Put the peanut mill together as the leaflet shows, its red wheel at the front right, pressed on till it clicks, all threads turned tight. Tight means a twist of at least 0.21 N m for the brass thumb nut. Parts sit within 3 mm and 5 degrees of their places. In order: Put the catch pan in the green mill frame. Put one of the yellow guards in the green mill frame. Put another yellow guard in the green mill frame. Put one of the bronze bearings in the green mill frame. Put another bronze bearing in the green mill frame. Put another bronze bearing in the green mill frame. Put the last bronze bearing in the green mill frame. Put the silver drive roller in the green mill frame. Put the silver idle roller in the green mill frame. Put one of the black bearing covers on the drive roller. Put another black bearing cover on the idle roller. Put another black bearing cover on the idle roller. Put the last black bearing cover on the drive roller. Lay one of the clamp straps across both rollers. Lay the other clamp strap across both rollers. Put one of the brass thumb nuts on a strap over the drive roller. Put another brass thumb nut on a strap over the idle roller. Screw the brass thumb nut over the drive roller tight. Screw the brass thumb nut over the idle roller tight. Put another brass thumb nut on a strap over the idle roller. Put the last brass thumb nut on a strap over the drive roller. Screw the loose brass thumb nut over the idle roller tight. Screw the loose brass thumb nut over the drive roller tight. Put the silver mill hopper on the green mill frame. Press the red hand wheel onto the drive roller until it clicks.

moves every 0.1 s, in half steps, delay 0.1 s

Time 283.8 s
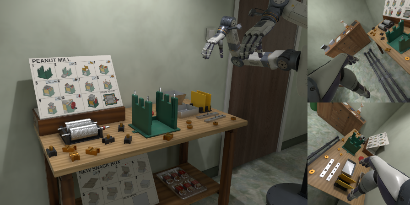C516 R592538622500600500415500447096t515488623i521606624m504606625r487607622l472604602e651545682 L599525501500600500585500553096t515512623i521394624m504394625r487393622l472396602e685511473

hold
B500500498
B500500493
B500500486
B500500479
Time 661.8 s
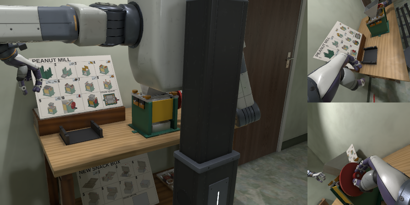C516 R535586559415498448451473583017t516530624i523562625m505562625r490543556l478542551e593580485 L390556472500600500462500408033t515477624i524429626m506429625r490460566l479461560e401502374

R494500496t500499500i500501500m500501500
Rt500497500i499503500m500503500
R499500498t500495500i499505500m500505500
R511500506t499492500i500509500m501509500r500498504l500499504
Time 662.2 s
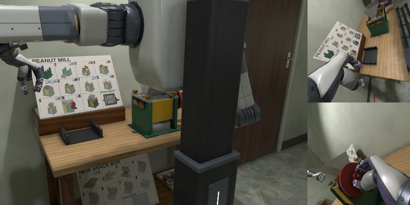C516 R534586558414498448451473583022t516527624i523564625m505564625r490543556l478542551e593580485 L390556473500600500462500408033t515477624i524429626m506429625r490460566l479461560e401502374

R528500518i501506500m501506500r500499504l500499503
R551500534t499497500r500498507l501498506
R568498544t500501500l501499503
R582488551r500500503l500500503
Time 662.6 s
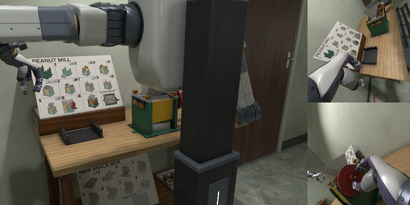C516 R543585564414498448451473583035t515521624i524571625m506571625r490541563l479539557e596578491 L390556472500600500462500408033t515477624i524429626m506429625r490460566l479461560e401502374

R583478553r500500502l500500502
R581464553r500500502
R572458547
R555462534r500500502l501500501
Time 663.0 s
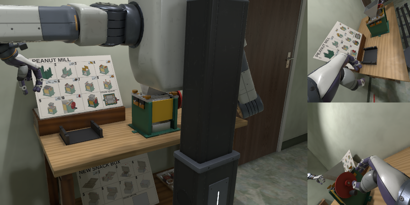C516 R559579574414498448451472583034t515522624i524571625m506571625r490541565l478539558e603574501 L390556473500600500462500408033t515477624i524429626m506429625r490460566l479461560e401502374

R539474522
R520486511
R507494506
hold
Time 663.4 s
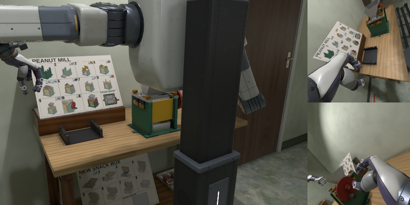C516 R565576577414498448451473583034t515522624i524571625m506571625r490541566l479539559e605572504 L390556472500600500462500408033t515477624i524429626m506429625r490460566l479461560e401502374

hold
hold
hold
hold
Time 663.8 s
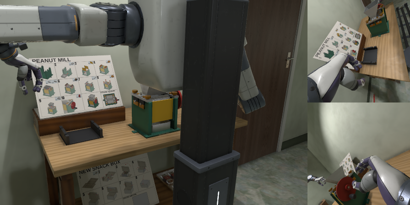C516 R565576577415498448451473582034t515522624i524571625m506571625r490541566l479539559e605572504 L390556473500600500462500408033t515477624i524429626m506429625r490460566l479461560e401502374

hold
hold
hold
hold
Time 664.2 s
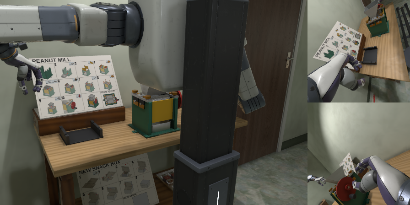C516 R565576577415498448451473582034t515522624i524571625m506571625r490541566l479539559e605572504 L390556473500600500462500408033t515477624i524429626m506429625r490460566l479461560e401502374

done
